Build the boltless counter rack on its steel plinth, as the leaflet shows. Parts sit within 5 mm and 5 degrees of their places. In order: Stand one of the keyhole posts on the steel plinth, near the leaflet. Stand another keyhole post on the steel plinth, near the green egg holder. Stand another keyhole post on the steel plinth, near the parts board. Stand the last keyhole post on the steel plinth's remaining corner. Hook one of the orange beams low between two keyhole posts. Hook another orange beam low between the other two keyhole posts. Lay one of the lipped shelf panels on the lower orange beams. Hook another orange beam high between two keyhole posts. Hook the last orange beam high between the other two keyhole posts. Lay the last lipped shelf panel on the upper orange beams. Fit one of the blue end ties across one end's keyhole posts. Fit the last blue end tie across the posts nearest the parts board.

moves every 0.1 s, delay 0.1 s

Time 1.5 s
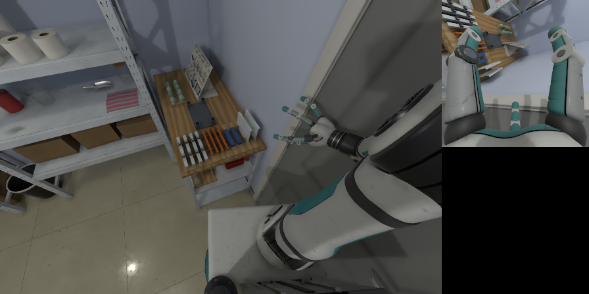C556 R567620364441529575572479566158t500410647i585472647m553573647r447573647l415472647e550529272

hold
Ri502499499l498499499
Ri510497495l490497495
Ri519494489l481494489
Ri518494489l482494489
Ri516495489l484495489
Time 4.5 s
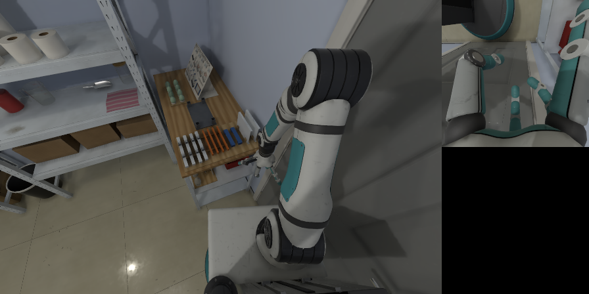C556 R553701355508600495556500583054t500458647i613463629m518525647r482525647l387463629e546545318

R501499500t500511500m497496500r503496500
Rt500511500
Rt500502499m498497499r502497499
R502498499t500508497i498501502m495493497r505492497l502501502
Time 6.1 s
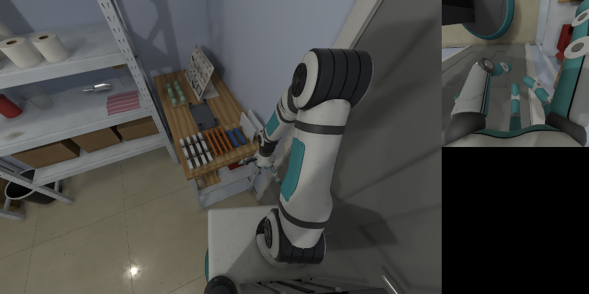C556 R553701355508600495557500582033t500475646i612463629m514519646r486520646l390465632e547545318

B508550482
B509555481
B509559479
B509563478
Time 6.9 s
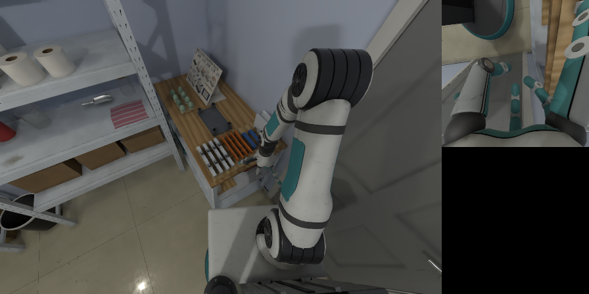C556 R553701355508600495557500582034t500475646i613463629m515520646r485520646l389464631e549545318

B511572474
B511572474
B511572475
B511571476
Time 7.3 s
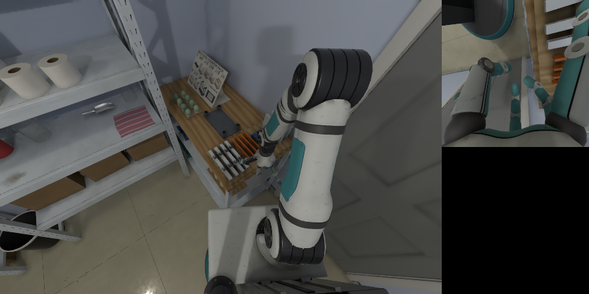C556 R553701355508600495557500582034t500475646i613463629m515520646r485520646l389464631e546545318

B511568476
B510565477
B509561478
B509558480
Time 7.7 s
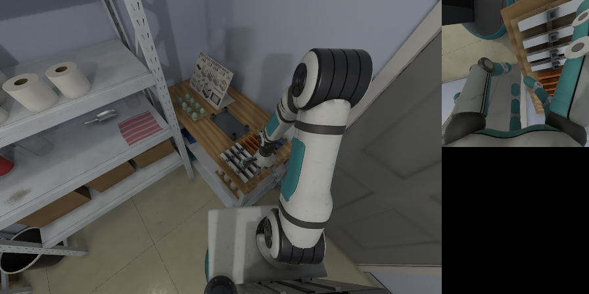C556 R553701355508599495557500582034t500475646i613463629m515520646r485520646l389464631e546545318

B508553481
B507548483
B506542485
B505536488
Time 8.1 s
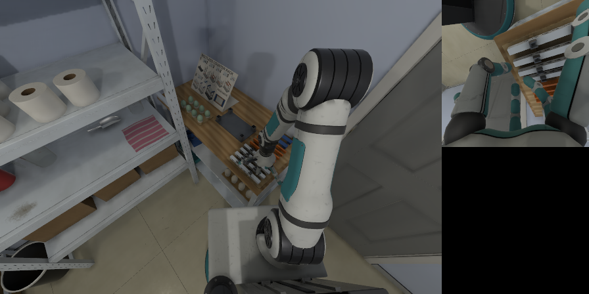C556 R554701355508599494557500582034t500475646i613463629m515520646r485520646l389464631e549545318

B504530490
B503523492
B503516494
B502509496
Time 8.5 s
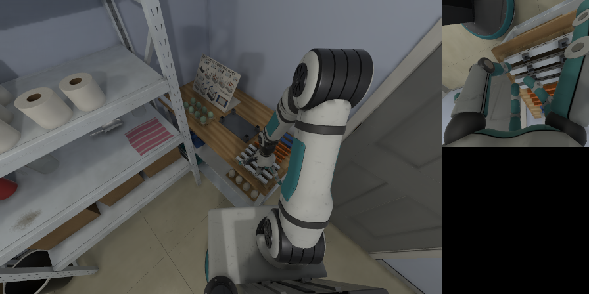C556 R554701355508599495557500582034t500475646i613463629m515520646r485520646l389464631e548545318

B502505497
B506509492
B515520482
B525531472
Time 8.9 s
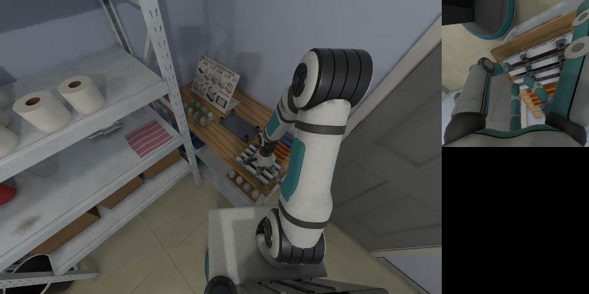C555 R552701356508600495557500582034t500475646i613463629m515520646r485520646l389464631e545546318

B533540464
R497500502499500499500 B537545459
B538546457
B536544459
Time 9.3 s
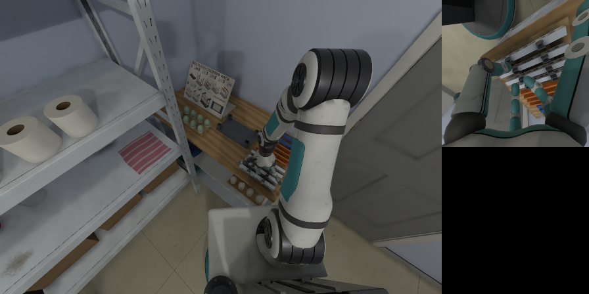C556 R553701355509599494556500583034t500475646i613463629m515520646r485520646l389464631e546545318

R502500498 B532539464
B525531471
B516520480
B507509491
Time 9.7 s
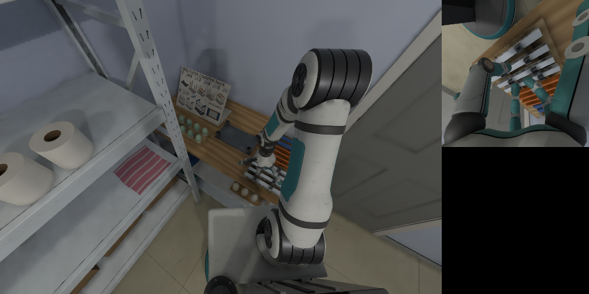C556 R554701354509599494557500582034t500475646i613463629m515520646r485520646l389464631e548545316

hold
hold
hold
hold
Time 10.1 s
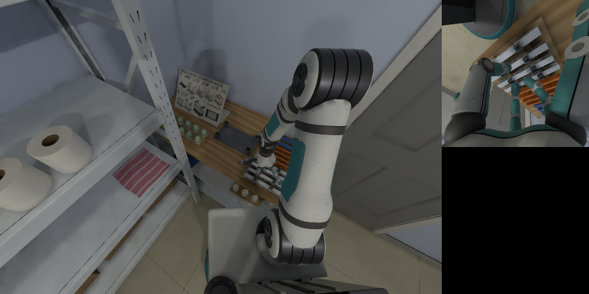C556 R553701355509599494557500582034t500475646i613463629m515520646r485520646l389464631e545545318

hold
hold
hold
hold
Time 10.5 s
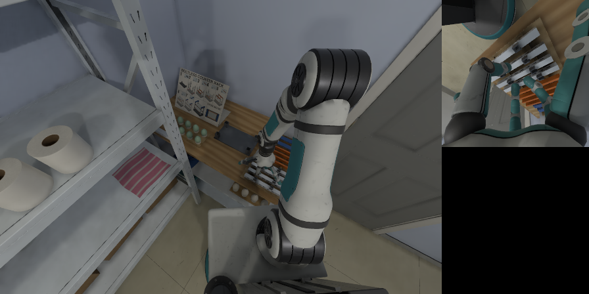C556 R553701355509599494557500582034t500475646i613463629m515520646r485520646l389464631e546545318

R495515495500499500500
R489531492500498500500
R487536491500498500500
R490530492
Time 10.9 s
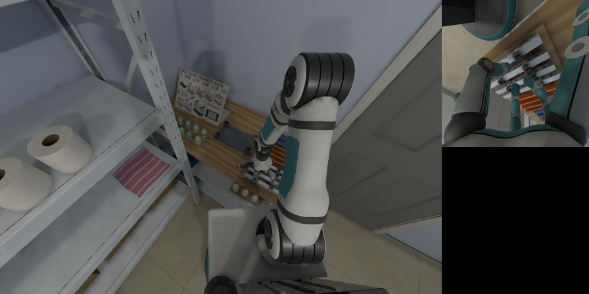C556 R550710353509599494555500583034t500475646i613463629m515520646r485520646l389464631e544550323

R495517494501499501500
R499505497
hold
hold
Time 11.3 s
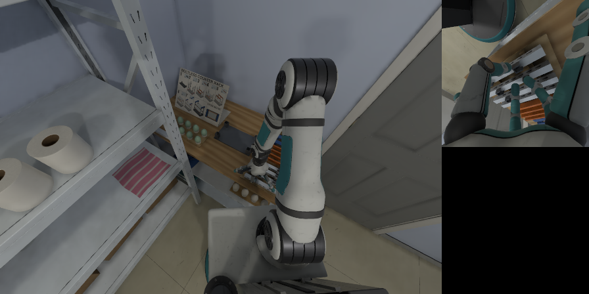C556 R548716351509599495554500584034t500475646i613463629m515520646r485520646l389464631e543555329

hold
R502510501
R502521502
R502522502
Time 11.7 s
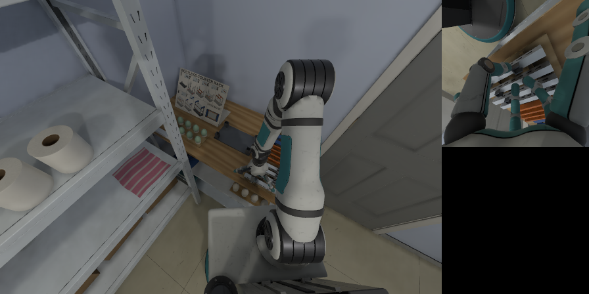C556 R548718352508599495554500584034t500475646i613463629m515520646r485520646l389464631e543557331

R501517501500500500500
R501515499
R501513499
R501508499
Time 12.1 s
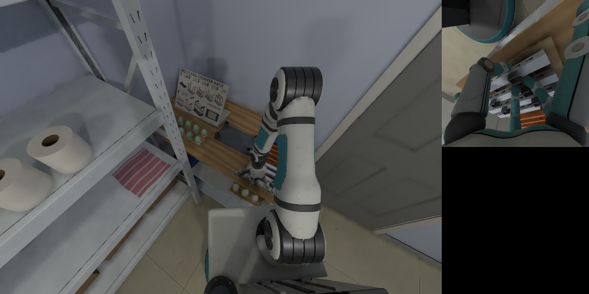C556 R548727352509599494554500584034t500475646i613463629m515520646r485520646l389464631e543564337

hold
hold
Rt500501500m500500501r500499500l498499498
Rt500504501m498498501r502497501
Rt500504500
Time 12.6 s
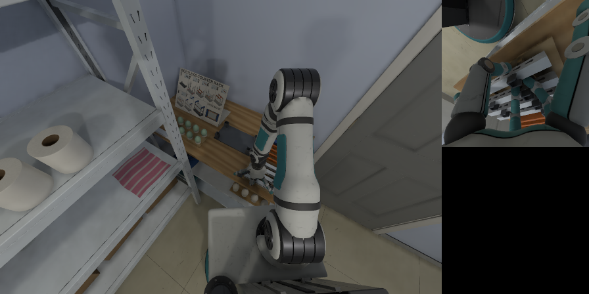C556 R548728353509599495554500584033t500475646i613463629m514519646r485520646l389464631e543566338

Rt500505500m497497500r503496500
Rt500506500m497496500r504495500
Rm497496500r504495500
Rm497496500r504495500
